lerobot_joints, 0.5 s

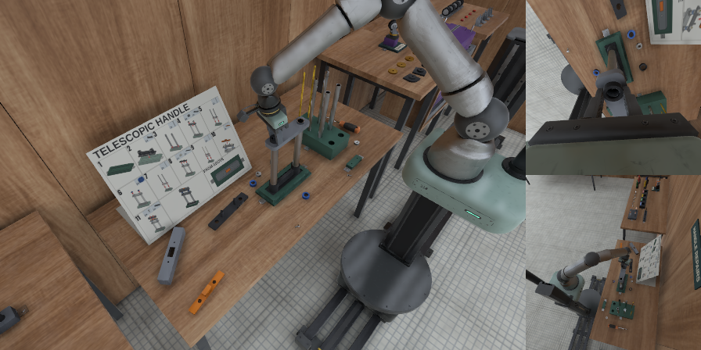R joints 79 45 33 92 -34 63 -17, 308 -460 965, -20 5 -98, -26 -97 1, 32. Torso joints 584. Base. Camera 897 41 1633, -49 -46 -74, -69 72 0
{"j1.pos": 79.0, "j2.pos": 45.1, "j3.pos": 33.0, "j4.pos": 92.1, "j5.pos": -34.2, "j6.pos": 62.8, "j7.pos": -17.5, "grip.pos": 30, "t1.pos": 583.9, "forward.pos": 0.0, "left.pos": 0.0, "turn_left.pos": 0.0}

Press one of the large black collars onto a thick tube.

{"j1.pos": 79.1, "j2.pos": 44.5, "j3.pos": 32.9, "j4.pos": 92.3, "j5.pos": -33.6, "j6.pos": 63.3, "j7.pos": -17.7, "grip.pos": 21, "t1.pos": 583.3, "forward.pos": 0.0, "left.pos": 0.0, "turn_left.pos": 0.0}
